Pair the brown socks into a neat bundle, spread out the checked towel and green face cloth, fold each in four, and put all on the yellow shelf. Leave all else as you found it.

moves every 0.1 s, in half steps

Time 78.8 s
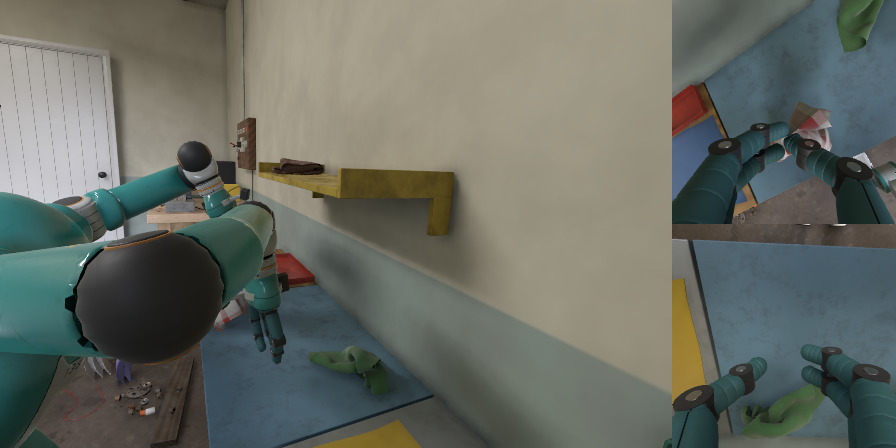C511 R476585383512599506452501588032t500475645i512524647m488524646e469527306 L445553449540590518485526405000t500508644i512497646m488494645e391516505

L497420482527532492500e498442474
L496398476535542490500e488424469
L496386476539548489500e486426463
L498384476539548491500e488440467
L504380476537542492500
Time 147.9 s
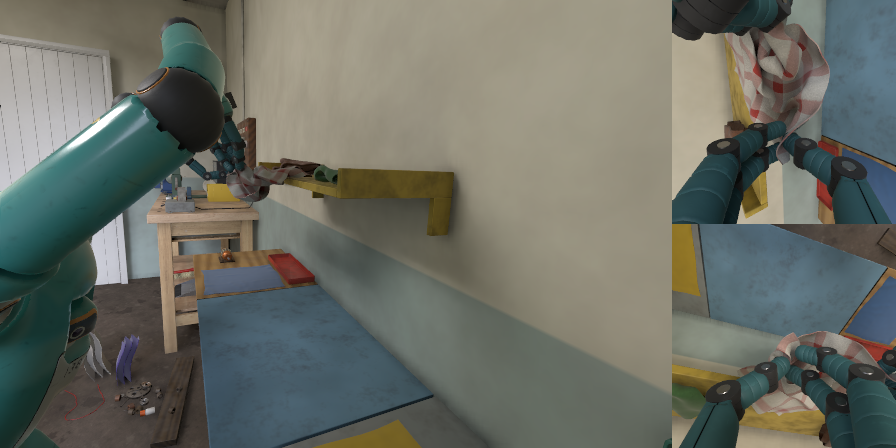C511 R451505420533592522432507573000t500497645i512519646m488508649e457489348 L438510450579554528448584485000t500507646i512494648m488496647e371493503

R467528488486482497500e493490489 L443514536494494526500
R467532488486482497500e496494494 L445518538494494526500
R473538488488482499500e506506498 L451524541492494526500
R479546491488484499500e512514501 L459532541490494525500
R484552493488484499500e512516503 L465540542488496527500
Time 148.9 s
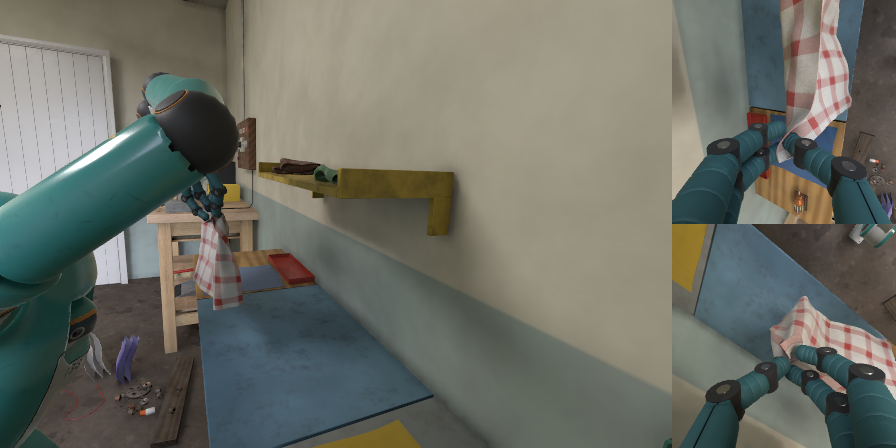C511 R441530415531594513414522546000t500497645i512519646m488508649e462496348 L417530470543588519418547468000t500507646i512494648m488496647e351507515

R508550505496490504500 L503550522493500518500e487514507
R506534502 L503532514495500512500
R504516500498498500500 L500514506
Ri500499500m500488495
R500500500t500508496i500498499m500486494
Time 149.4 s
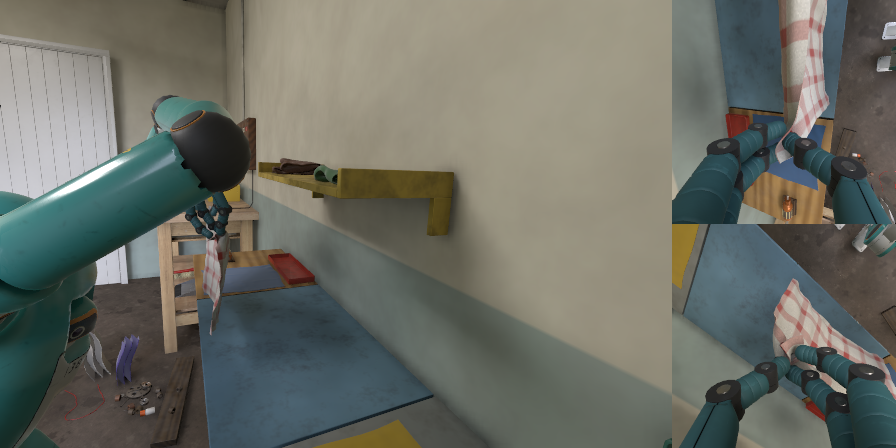C511 R442538416529595512411522541000t500497645i512519646m488508649e464500348 L417538473534593515414537466000t500507646i512494648m488496647e350509516

Rt500509496i500497499 L500500500
Rt500510495i500496499m500484493
Rt500511494m500483492
Rt500508496i500499500m500486494
Rt500506498i500503501m500488495
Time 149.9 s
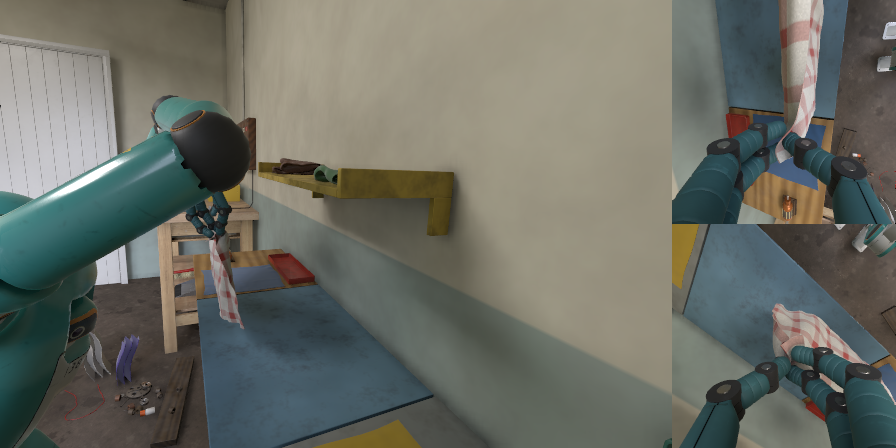C511 R442538416529595512411522541000t500498645i512515645m488508649e464500348 L417538473534593515414538466000t500507646i512494648m488496647e350509516

hold
hold
Ri500501500
hold
hold
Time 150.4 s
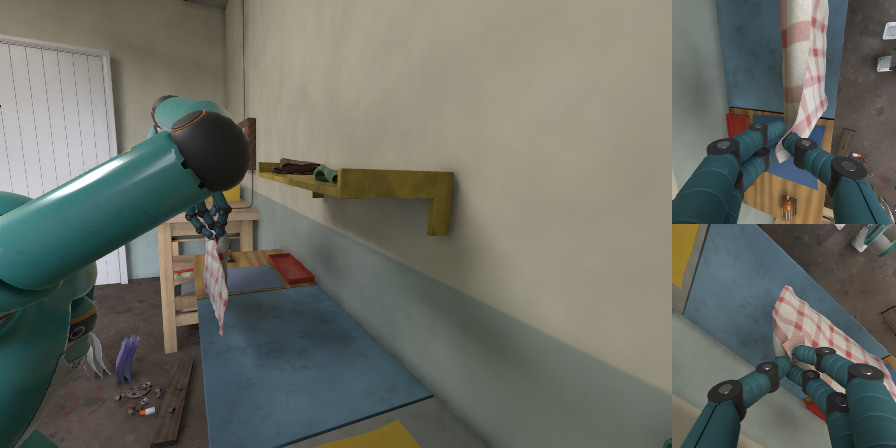C511 R442538416529595512411522541000t500498645i512518645m488509650e464500348 L417538473534593515414538466000t500507646i512494648m488496647e350509516

hold
hold
hold
hold
hold
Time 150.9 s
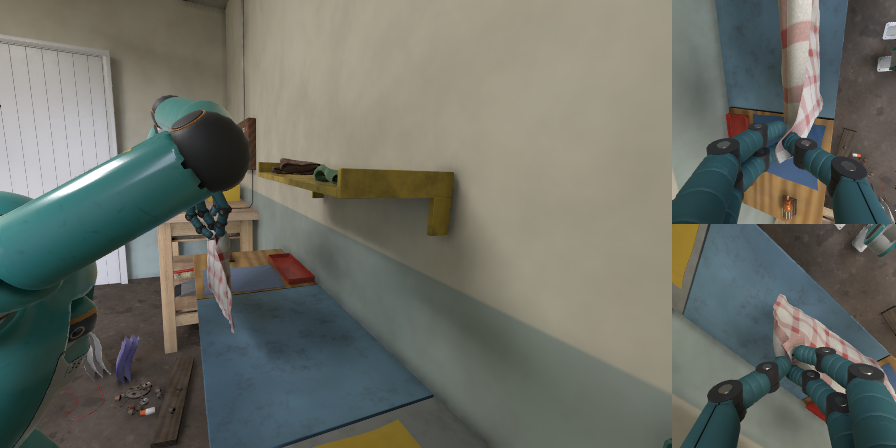C511 R442538416529595512411522541000t500498645i512518645m488509650e464500348 L417538473534593515414538466000t500507646i512494648m488496647e350509516

hold
hold
hold
hold
hold
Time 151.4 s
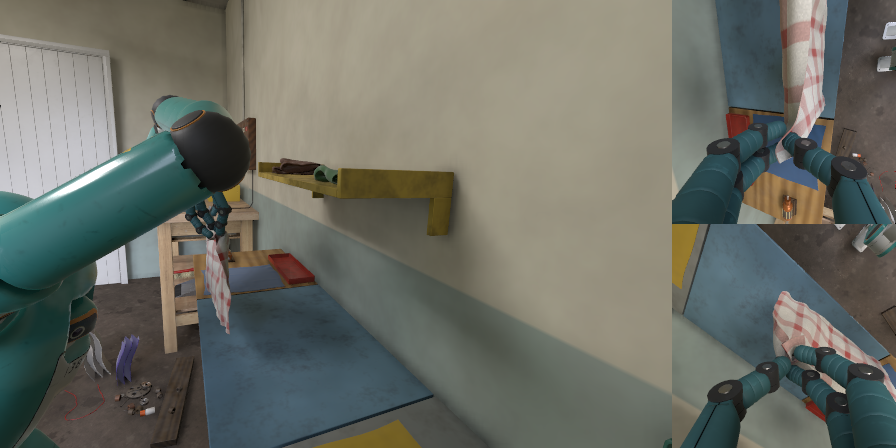C511 R442538416529595512411522541000t500498645i512518645m488509650e464500348 L417538473534593515414538466000t500507646i512494648m488496647e350509516

hold
hold
hold
hold
hold
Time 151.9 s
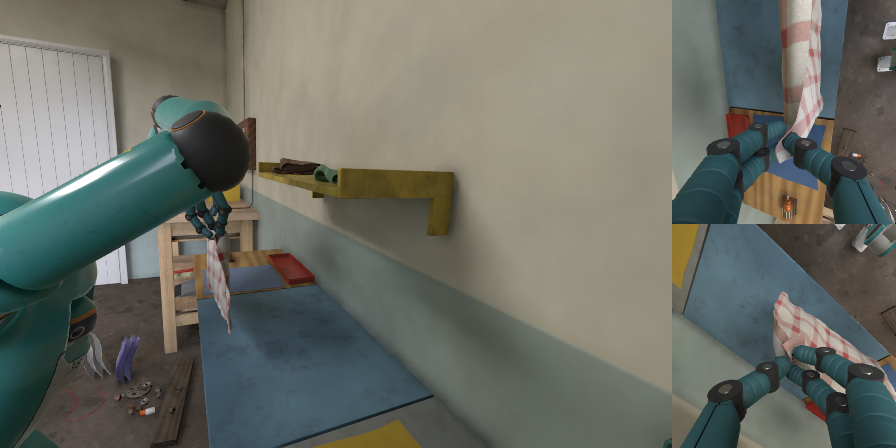C511 R442538416529595512411522541000t500498645i512518645m488509650e464500348 L417538473534593515414538466000t500507646i512494648m488496647e350509516

hold
hold
hold
hold
hold
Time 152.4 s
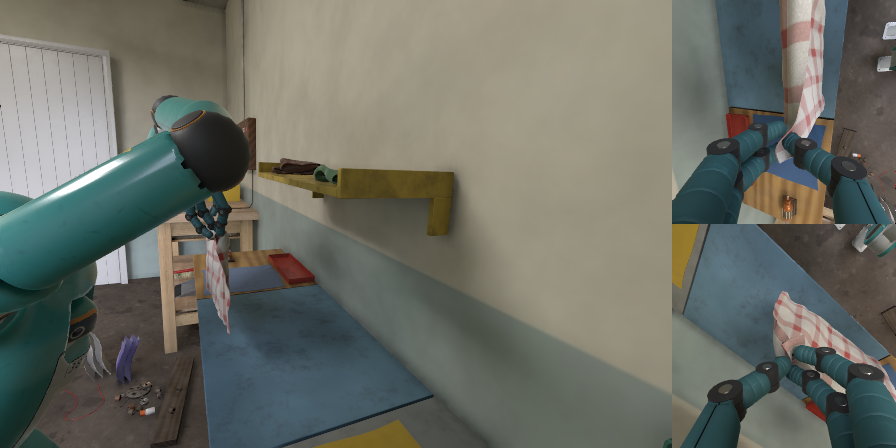C511 R442538416529595512411522541000t500498645i512518645m488509650e464500348 L417538473534593515414538466000t500507646i512494648m488496647e350509516

hold
hold
hold
hold
hold
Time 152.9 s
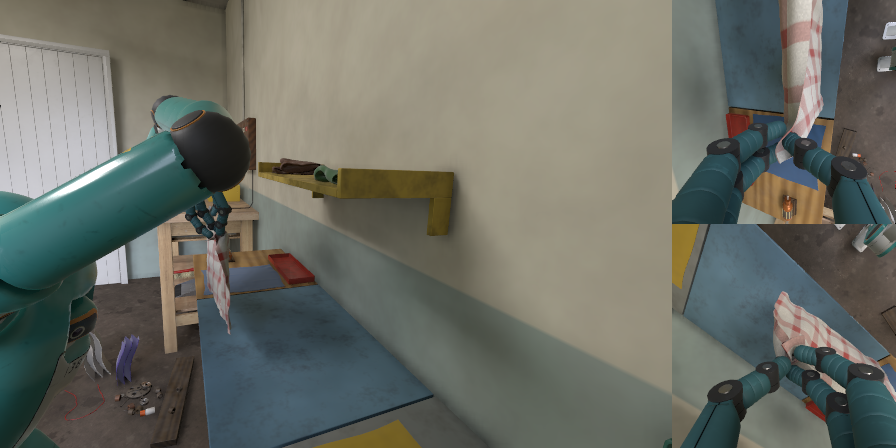C511 R442538416529595512411522541000t500498645i512518645m488509650e464500348 L417538473534593515414538466000t500507646i512494648m488496647e350509516

hold
R520504505505500490500 L520504507503500492500
R545508513509498479500 L543508517507500480500
R575514523517498461500t500506497i500499500m500486494e505506482 L572516527514500467500
R596518531521500449500t500508496i500498500m500485494e509512481 L596520537521498455500
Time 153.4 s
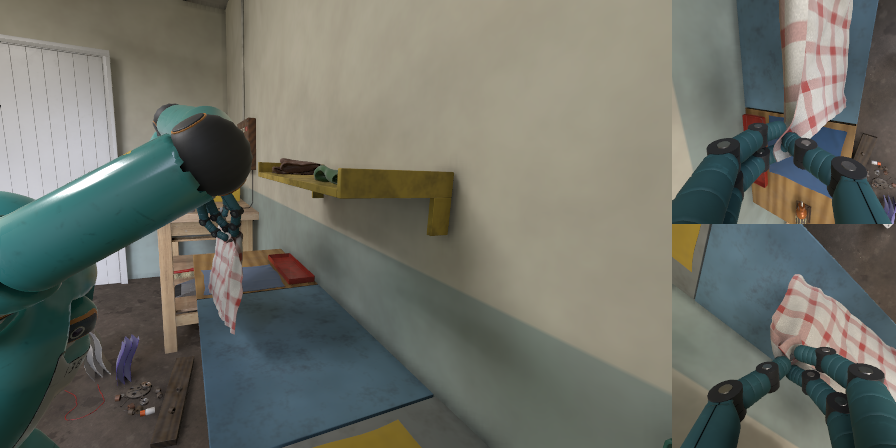C511 R452540419543588519416532543000t500498645i512518645m488509650e465501346 L426540477547586520420551468000t500507646i512494648m488496647e350511517

R606520535524498445500t500509495i500497499m500484493e515524483 L607522541521498451500
R614522538524498445500t500510495i500497499m500483493e519532485 L611520544521500451500
R613522542519498455500t500511494i500496499m500482492e519534489 L611520546519502461500
R615520546514498467500t500512493m500481491e518540497 L613520548514500469500
R617520548510500475500i500497499e516538505 L615520550510500475500
